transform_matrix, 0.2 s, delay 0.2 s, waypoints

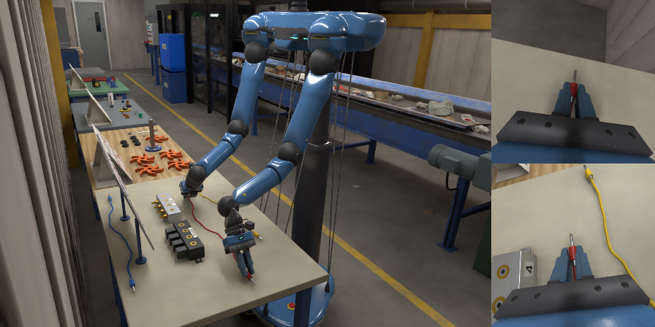R 474 -194 28, -9 -68 -73, -99 15 -2, 14. L 553 416 29, 9 67 -73, 99 -11 2, 14. Base. Camera 1111 1211 795, -52 -77 -37, -83 56 1
right matrix: -0.126 -0.988 -0.091 0.474 -0.716 0.154 -0.681 -0.194 0.686 -0.020 -0.727 0.028; gripper: 0.014
left matrix: 0.069 0.994 0.089 0.553 0.730 -0.111 0.674 0.416 0.680 0.019 -0.733 0.029; gripper: 0.014
base: 0.000 0.000 0.000

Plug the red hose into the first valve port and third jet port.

right matrix: -0.222 -0.972 -0.073 0.479 -0.758 0.219 -0.614 -0.192 0.613 -0.081 -0.786 0.058; gripper: 0.000
left matrix: -0.012 0.996 0.089 0.557 0.792 -0.045 0.609 0.404 0.611 0.078 -0.788 0.058; gripper: 0.000
